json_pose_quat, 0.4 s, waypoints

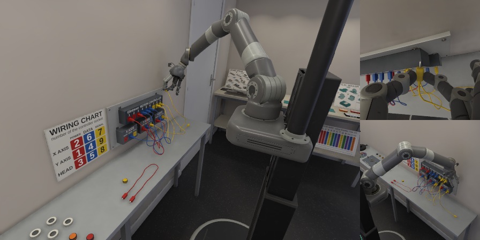R 687 -334 1172, 46 24 -85, -21 -91 -37, 10, tips 0 -18 175, 30 101 174, 0 15 178, -30 103 173. Base. Camera 68 831 1523, 36 -84 -41, -91 -42 6
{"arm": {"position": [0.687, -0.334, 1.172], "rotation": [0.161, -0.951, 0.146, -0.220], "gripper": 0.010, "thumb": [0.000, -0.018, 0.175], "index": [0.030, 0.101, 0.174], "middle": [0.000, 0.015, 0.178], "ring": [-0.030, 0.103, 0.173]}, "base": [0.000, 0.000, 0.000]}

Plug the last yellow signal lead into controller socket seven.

{"arm": {"position": [0.713, -0.336, 1.156], "rotation": [0.159, -0.951, 0.147, -0.223], "gripper": 0.000, "thumb": [0.000, -0.012, 0.172], "index": [0.030, 0.100, 0.175], "middle": [0.000, 0.006, 0.174], "ring": [-0.030, 0.108, 0.170]}}
